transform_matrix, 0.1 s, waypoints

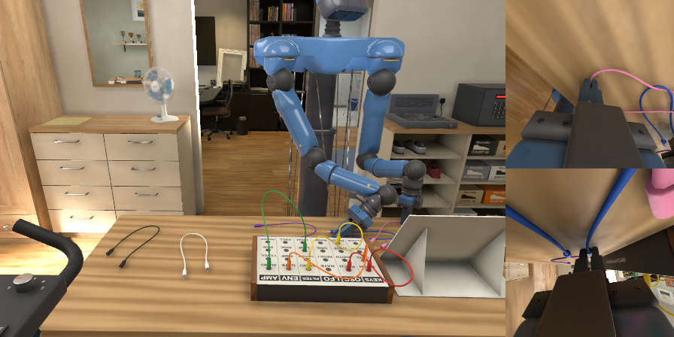R 465 -8 818, 16 -75 -64, 98 21 0, 10. L 359 284 812, 0 0 -100, 69 -72 0, 3. Base. Camera 1521 -324 1469, -94 0 -35, -1 100 1
right matrix: -0.133 0.978 0.158 0.465 0.630 0.206 -0.749 -0.008 -0.765 0.000 -0.644 0.818; gripper: 0.010
left matrix: 0.719 0.695 0.003 0.359 0.695 -0.719 0.002 0.284 0.004 0.001 -1.000 0.812; gripper: 0.003
base: 0.000 0.000 0.000

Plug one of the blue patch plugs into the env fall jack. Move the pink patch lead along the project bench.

right matrix: -0.136 0.978 0.159 0.466 0.630 0.209 -0.748 -0.008 -0.765 -0.002 -0.644 0.818; gripper: 0.000
left matrix: 0.717 0.697 0.007 0.319 0.697 -0.717 -0.002 0.344 0.004 0.006 -1.000 0.832; gripper: 0.000
base: -0.001 0.000 0.000
